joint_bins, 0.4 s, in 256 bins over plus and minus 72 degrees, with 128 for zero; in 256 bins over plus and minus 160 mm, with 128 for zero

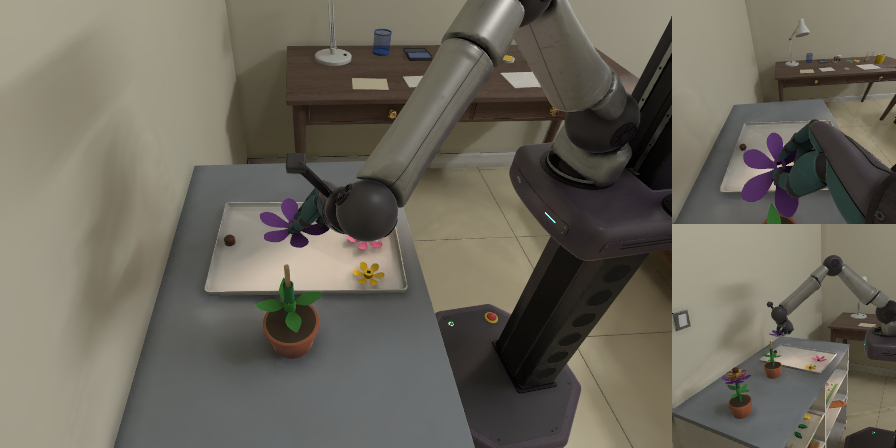R joints -6 49 25 82 112 -84 5, 624 41 1033, 55 -28 -79, -45 -89 0, 7, tips 15 31 124, 16 62 125, 7 44 68, -10 41 61, -21 40 55. Torso joints 746. Base. Camera 672 592 1533, -15 -72 -68, -98 19 2

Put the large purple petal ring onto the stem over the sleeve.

117 139 129 107 129 118 125 0 128 128 128 128 128 128 128 128 128 128 128 128 128 128 128 128 128 128 128
